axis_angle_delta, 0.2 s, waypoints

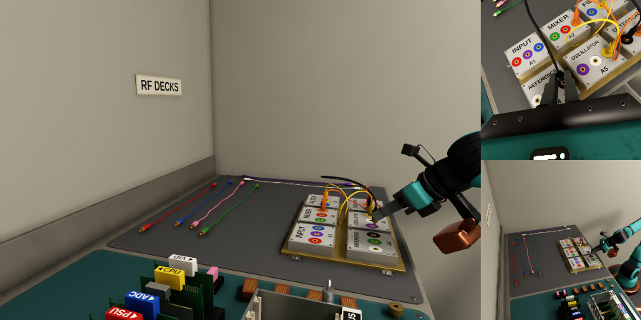R 461 16 86, 68 -31 -66, -40 -92 2, 12. Base. Camera 520 740 342, 35 -92 -19, -93 -35 -1

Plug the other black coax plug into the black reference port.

position: 0.0 0.0 -2.0; rotation: 0.72 0.67 0.16 0.2; gripper: 0.0
base: 0.0 0.0 0.0
